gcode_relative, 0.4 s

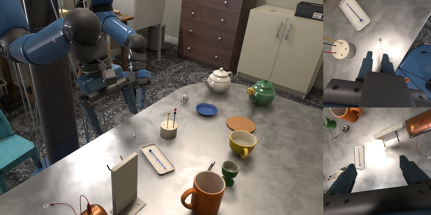R 560 -100 232, 24 17 -96, 0 -98 -18, 94. L 365 117 91, 47 -32 -82, -81 -52 -27, 22. Camera 1032 -400 614, -61 59 -53, 66 75 6

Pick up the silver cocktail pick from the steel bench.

T2 G91 G1 X-12.9 Y1.7 Z-32.3 A-8.8 B10.8 C15.8 S22.0
